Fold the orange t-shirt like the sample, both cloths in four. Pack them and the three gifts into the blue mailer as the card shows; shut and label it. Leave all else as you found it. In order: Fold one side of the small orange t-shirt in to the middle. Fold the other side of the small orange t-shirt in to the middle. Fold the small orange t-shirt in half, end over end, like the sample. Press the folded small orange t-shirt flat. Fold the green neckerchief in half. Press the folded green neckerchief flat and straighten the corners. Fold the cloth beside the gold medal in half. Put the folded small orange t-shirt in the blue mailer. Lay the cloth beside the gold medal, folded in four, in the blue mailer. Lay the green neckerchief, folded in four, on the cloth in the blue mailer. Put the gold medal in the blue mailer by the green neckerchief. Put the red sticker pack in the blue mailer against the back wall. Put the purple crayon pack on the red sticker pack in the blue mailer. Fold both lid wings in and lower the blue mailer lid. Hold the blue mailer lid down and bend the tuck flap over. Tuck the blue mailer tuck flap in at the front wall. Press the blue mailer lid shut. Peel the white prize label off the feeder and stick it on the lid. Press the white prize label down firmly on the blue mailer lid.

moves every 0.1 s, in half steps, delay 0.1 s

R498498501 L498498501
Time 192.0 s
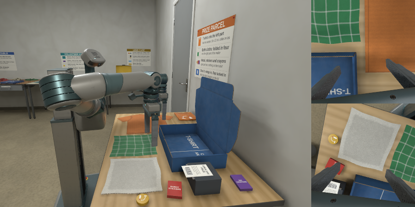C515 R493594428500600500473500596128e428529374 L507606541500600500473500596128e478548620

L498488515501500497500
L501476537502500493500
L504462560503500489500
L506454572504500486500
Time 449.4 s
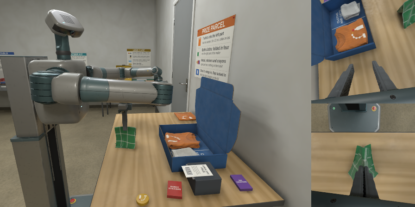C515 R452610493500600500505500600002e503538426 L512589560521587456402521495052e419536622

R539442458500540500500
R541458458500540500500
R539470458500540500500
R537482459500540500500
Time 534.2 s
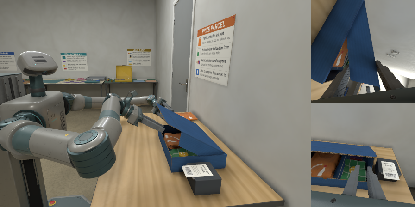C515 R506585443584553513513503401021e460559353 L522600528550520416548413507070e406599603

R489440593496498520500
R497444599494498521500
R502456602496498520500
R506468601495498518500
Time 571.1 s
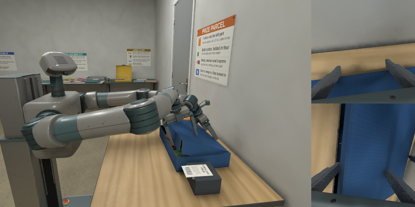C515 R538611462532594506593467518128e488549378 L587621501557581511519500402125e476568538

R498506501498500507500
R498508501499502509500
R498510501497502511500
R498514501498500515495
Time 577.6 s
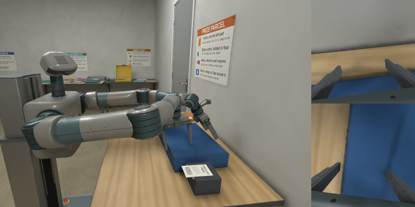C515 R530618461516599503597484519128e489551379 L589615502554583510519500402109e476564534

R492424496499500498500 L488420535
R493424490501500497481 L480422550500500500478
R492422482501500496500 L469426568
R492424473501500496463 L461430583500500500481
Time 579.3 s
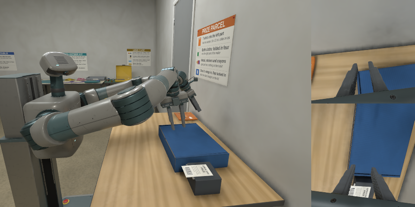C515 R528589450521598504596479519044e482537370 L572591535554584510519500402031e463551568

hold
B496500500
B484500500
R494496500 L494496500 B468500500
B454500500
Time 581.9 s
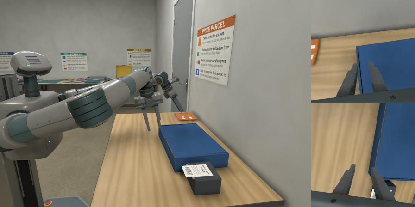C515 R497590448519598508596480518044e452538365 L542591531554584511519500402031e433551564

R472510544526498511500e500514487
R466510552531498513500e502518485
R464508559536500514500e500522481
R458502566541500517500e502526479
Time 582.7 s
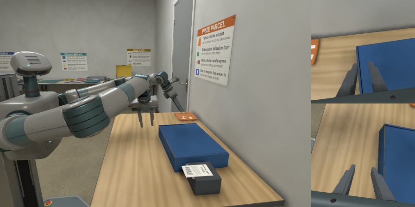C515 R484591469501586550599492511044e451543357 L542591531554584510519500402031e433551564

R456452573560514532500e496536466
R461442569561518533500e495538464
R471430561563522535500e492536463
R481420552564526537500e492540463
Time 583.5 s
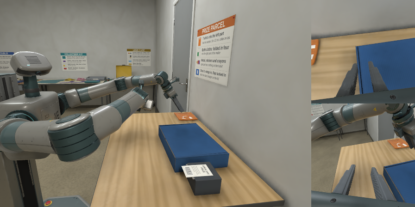C515 R478570486497535594595531492044e447554344 L542591531554584511519500402031e433551564

R562422477559546547500e483540459
R575434460555548548500
R587452443551552549500
R595468428547554550500
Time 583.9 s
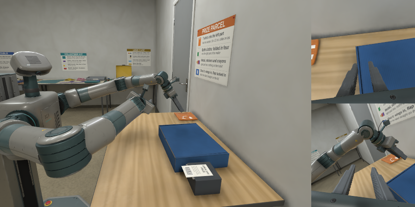C515 R488557482518504598578560483044e444559336 L542591531554584511519500402031e433551564

R597488415543556551500e477536461
R597508403539556551500e479538465
R594530393534558550500e479538467
R590546384529558547500e477530465
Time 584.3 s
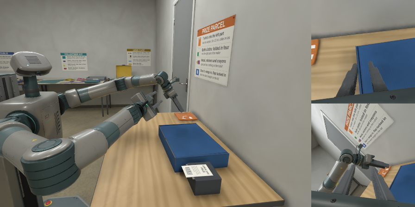C515 R507557465553490584546587481044e440564330 L542591531554584511519500402031e433551564

R578562379525558547500e478528469
R566574375521556546500e476524470
R551584375516554545500e477522472
R537590377513552542500e480524477
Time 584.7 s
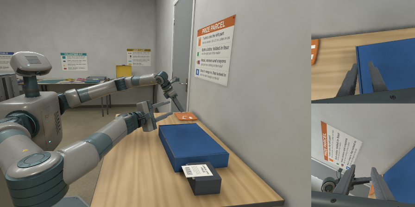C515 R520569444579499561514598484044e435569324 L542592531554584511519500402031e433551564

R524592382509550541500
R512592390506546538500
R503590394504542534500
R495584405501538531500
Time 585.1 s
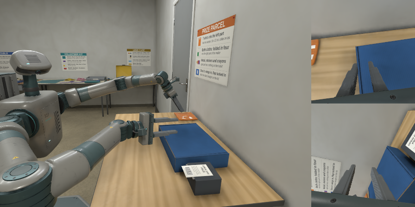C515 R523585425591516538487599489044e431572320 L542591531554584511519500402031e433550564

R490574413501534529500
R482566424500530525500
R482558434498526521500
R481548445497522518500
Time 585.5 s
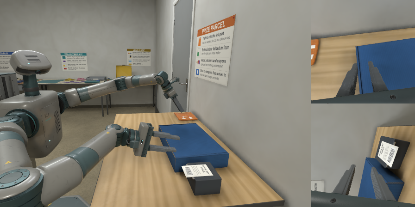C515 R522596412593529523472596492044e428573317 L542591531554584511519500402031e433550564

R485536459498516515500
R487524471499512511500
R490514482
hold
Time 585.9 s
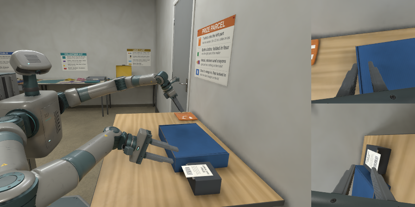C515 R519602404592537514463593495044e427573316 L542591531554584511519500402031e433550564

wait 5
R499496503
hold
hold
R499500503500500500497
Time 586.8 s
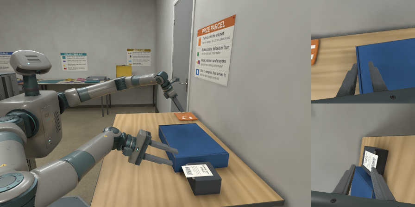C515 R519603404592537513463593495044e427573316 L542591531554584511519500402031e433550564

R503512503501500496500
R508526504501500489496
R513540502502500485500
R515548502501500483496
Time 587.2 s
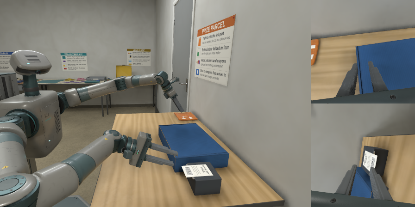C515 R520606405593533513467594495037e428577316 L542591531554584511519500402031e433550564

R516550503502500480500
R514552504502500480496
R512548505502500480500
R509542503503500482500
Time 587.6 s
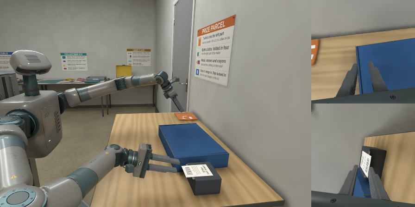C515 R523615405596523513478597497029e428586318 L542591531554584511519500402031e433550564

R505526503
R503512501
hold
hold
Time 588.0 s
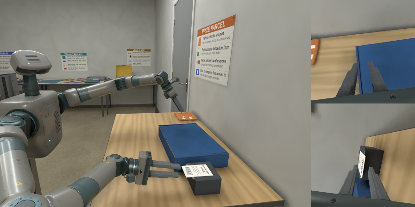C515 R524619405597518514483598498029e428590318 L542591531554584511519500402031e433550564

hold
R509500503500500500497e512494511
R523502505
R533502506
R535504506500500500495
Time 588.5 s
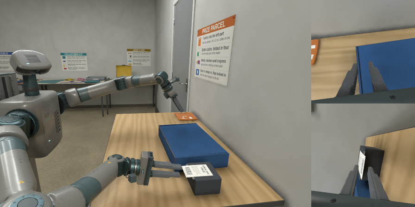C515 R528620406597518514483598498021e430590320 L542591531554584511519500402031e433550564

R535502506
R531502507
R522500504
hold
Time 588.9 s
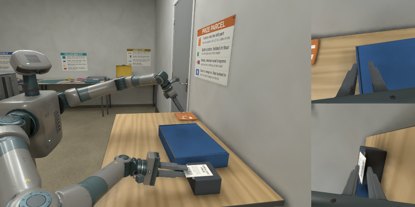C515 R533621406597518514483598498021e432590322 L542591531554584511519500402031e433550564

R501498502
hold
R499498503500500500490
R498498501
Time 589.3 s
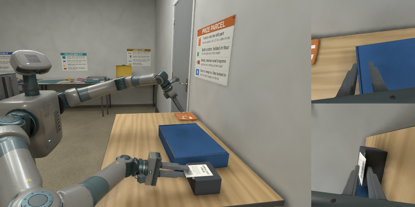C515 R534621406597518514482598498011e432590322 L542591531554584511519500402031e433550564

hold
hold
R498496501500500500488
hold
hold
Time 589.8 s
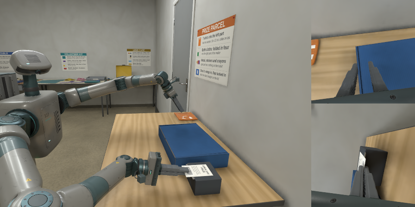C515 R534619406598517514483599498000e432590322 L542591531554584511519500402031e433550564

hold
R498496501497500509500
R498486501495500518500
R501476502496500528500
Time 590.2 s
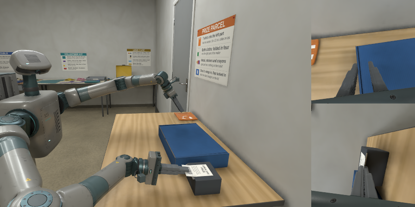C515 R534619406597519514481598497000e432588322 L542591531554584511519500402031e433550564

R503468501495500531500
R505464503496500533500
R505464503494500535500
R507464502494500535500
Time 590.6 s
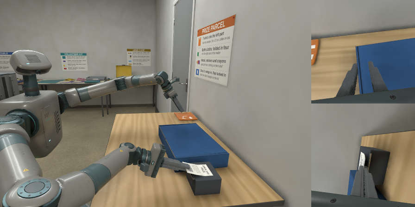C515 R535614406591539513462592495000e434578323 L542591531554584511519500402031e433550564

R507464502496500533500
R508462504496500528500e517438522
R508462504497500524500
R508460504497500516500
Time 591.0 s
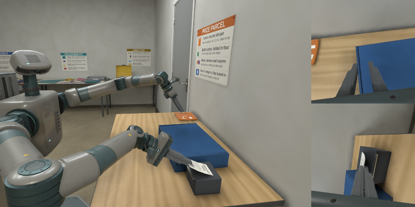C515 R536609407584553512448585493000e437567326 L542592531554584511519500402031e433551564

R508460504
R505462503
R503464501
R500474500
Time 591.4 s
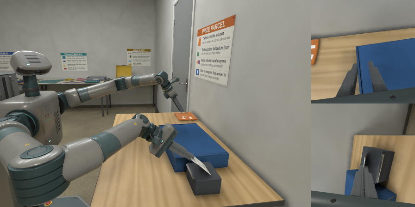C515 R538602407581558511443582492000e438563328 L542591531554584511519500402031e433551564

hold
hold
hold
hold
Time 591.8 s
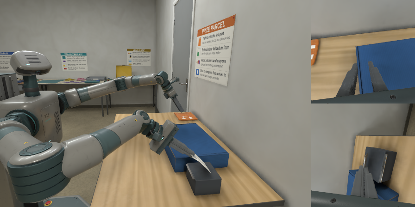C515 R538601407581557511443582492000e438562328 L542591531554584511519500402031e433551564

hold
hold
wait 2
R497478509502500493500 L484496522
R498462520503500489500 L471492541
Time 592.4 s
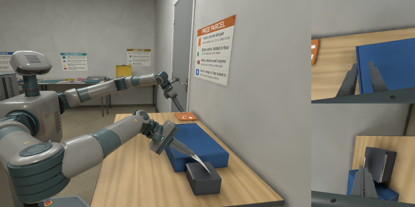C515 R538599408582556512445583492000e438562328 L541591532553584511519501402031e432551565

R497458532502498485500 L456488562
R497466543502498485500 L451488572
R498482555502498487500 L449488577
R504492566503498489500e534504542 L445488580
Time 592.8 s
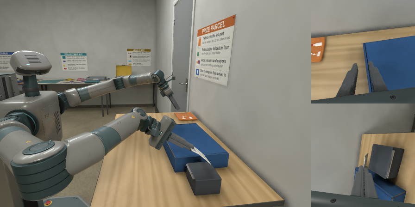C515 R538595415586549513451587493000e440562330 L534590544554584511519500402031e425551576

R507498577501498491500e543502556 L442486583
R509498589501498491500e549502569 L439486586
R511500601501498491500 L439488588
R515502608501498491500 L439488588
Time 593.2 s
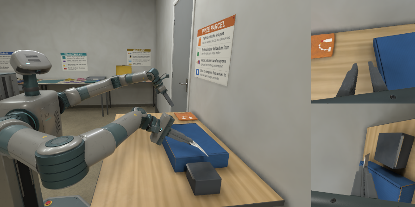C515 R540595428588545514455589493000e447563340 L525588556554584511519500402031e415551589

R515502615501496491500 L441486586
R515502617501496491500 L442486583
R511502616501496491500e546512601 L443486579
R508504613501498491500e540508601 L447486573
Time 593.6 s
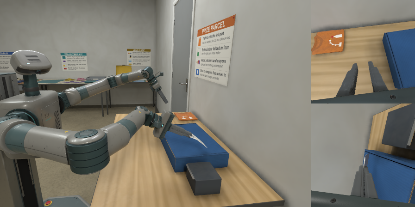C515 R543596448590541516460591493000e455565356 L516586571554584511519500402031e405552599

R504504608501498491500 L452486567e449504537
R500506601 L458488559
R496506594501498496500 L471490541
R493514590501498496500
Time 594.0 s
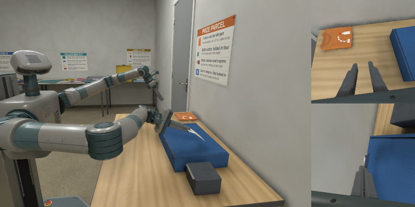C515 R543597466591537517463593493000e461566372 L508584582554584510519500402031e396553605

R493516584501496496500
R493516580 L497498499
R491514572501498496500
R489514566501498497500
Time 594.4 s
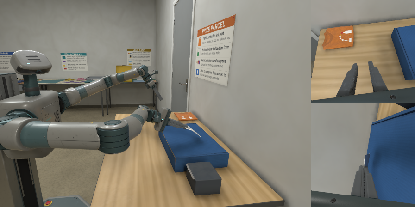C515 R542600480592536519465593492000e463569384 L508584582554584510519500402031e396553605

R493510544
hold
L499496496
R497498499
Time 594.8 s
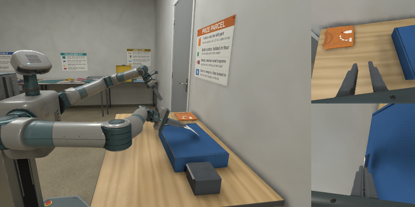C515 R542601486592535519466594492000e464571389 L508584583554584510519500402031e396553605

hold
hold
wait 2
R498498494
hold
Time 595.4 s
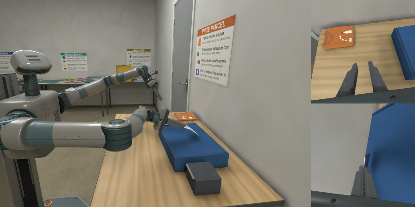C515 R542601486592535519466594492000e464571389 L508584583554584510519500402031e396553605

hold
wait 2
R499506496
R499516496
R499524496502502499500
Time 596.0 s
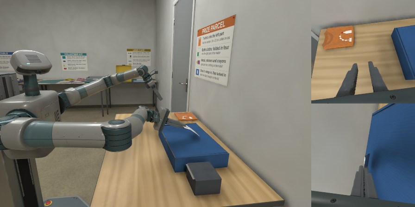C515 R542602485592535519466594492000e464572389 L508584583554584510519500402031e396553605

R499524496
R493524498e501514504
R489524497499500498500
R484526497499500496500
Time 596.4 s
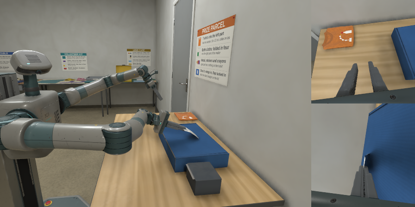C515 R541607485592535519466594493000e464574389 L508584583554584510519500402031e396553605

R484526495501500496500
R486528494501500496500
R488526495503500495500
R491524497501500496500
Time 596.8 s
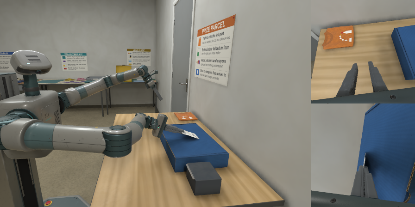C515 R539612485593532519469595493000e464578388 L508584583554584510519500402031e396553605

R493520498503500495500
R495514497501500496500
R497510497
hold
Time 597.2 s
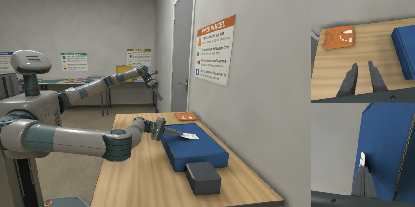C515 R538615485594530519471595494000e464581388 L508584583554584510519500402031e396553605

hold
hold
hold
R499494498
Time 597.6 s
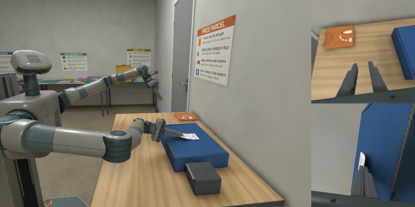C515 R538616484594529519471596494000e464582388 L508584583554584510519500402031e396553605

R499488498
R499486498
R499488498500500500513
hold
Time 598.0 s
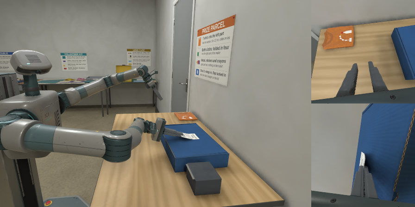C515 R538614484594530519471596494000e464581388 L508584583554584510519500402031e396553605

hold
hold
hold
R495498497
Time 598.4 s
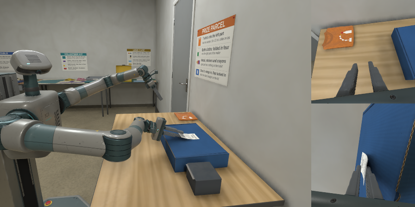C515 R538614484594530519471596494013e464581388 L508584583554584510519500402031e396553605

R491498497
R484498495
R477498495
R473498494
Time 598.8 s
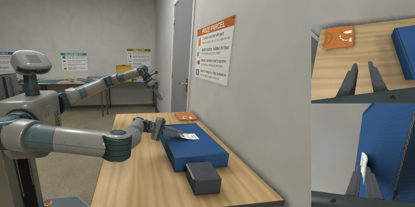C515 R537614484594530519471596494013e463581387 L508584583554584510519500402031e396553605

R471498494e500496494
R470496492501500502500
R473494494499500504500
R475488493499500509500
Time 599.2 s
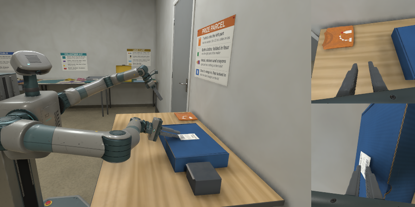C515 R532614483593530519471595494013e463580386 L508584583554584510519500402031e396553605

R479486494497500511500
R486488496499500511500
hold
hold
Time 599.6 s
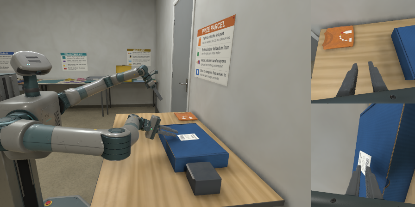C515 R529612483592536519465593493013e463577386 L508584583554584510519500402031e396553605

R497498499
hold
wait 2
R506492498498500507487
R513486500496502514500
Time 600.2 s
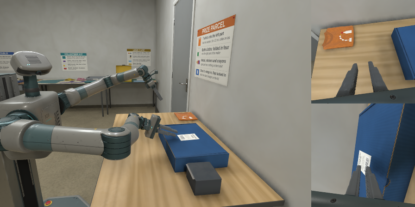C515 R529612483591536519464593493013e464577386 L508584583554584510519500402031e396553605

R520480502495502523500
R522482504494502527500
R528484504494502529500
R533488506495502531500
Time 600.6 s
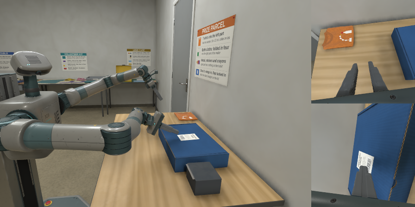C515 R533610483586548516453588490000e464571389 L508584583554584510519500402031e396553605

R542494508495500531500
R549496510495500531500
R557500509495500531500
R562500510495500531500
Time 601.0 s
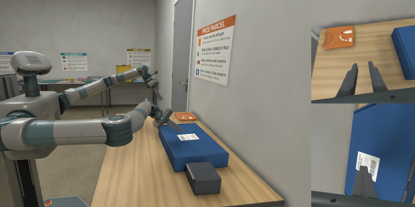C515 R542609485574566514435575487000e464567396 L508584583554584511519500402031e396553605

R564500509494500529500
R560502511496500526500
R555508510496500522500
R550516507497500516500
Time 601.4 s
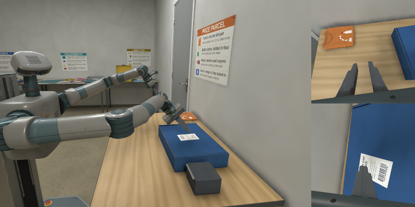C515 R552610487563577512425564485000e463565409 L508584583554584511519500402031e396553605

R546522507498500513500
R541524504499500509500
R530524503
R519524500
